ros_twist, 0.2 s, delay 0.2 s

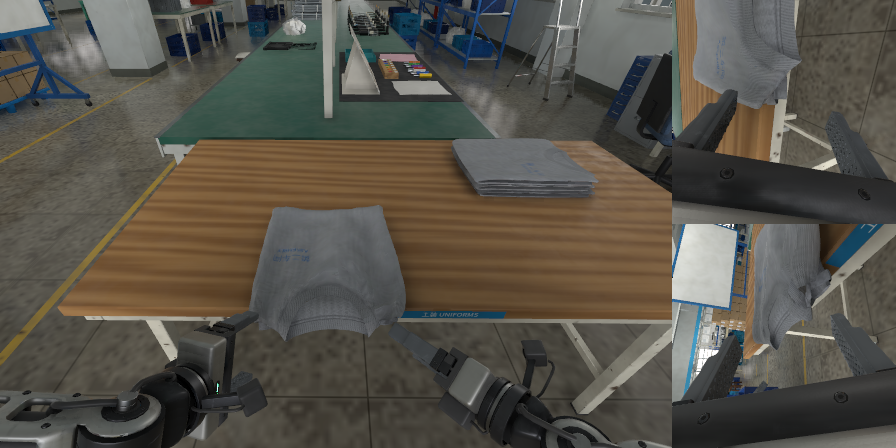R 389 -111 49, 75 61 -25, 14 -51 -85, 84. L 389 135 41, 77 -24 -58, -58 11 -81, 84. Base. Head 0 38. Camera 126 0 480, 79 0 -61, 0 -100 0

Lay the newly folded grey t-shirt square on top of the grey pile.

right_twist: {linear: {x: 0.004, y: 0.013, z: -0.031}, angular: {x: 0.38, y: 0.18, z: -0.48}}
right_gripper: {position: 0.084}
left_twist: {linear: {x: 0.003, y: -0.004, z: -0.027}, angular: {x: -0.04, y: -0.28, z: 0.07}}
left_gripper: {position: 0.084}
cmd_vel: {linear: {x: 0.000, y: 0.000}, angular: {z: 0.00}}
head: {pan: 0.00, tilt: 0.00}
